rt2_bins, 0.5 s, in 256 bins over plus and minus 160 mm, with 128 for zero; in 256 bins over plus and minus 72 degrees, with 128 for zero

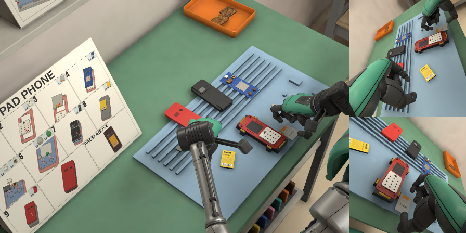R 314 -40 25, 0 0 -100, 100 -4 0, 31, tips 16 15 108, 16 79 108, 6 43 74, -10 41 66, -21 39 60. L 406 193 90, 0 0 -100, -42 91 0, 15, tips 16 -25 124, 15 -68 126, 6 -43 74, -10 -40 66, -21 -39 60. Base. Camera -29 835 1180, 41 -48 -78, -77 -64 -1

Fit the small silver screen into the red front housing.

0 128 128 115 128 128 129 173 128 128 128 128 128 128 128 128 128 128 128 128 128 128 128 128 128 128 128 128 128 215 128 128 128 128 128 128 128 128 128 128 128 128 128 128 128 128 128 128
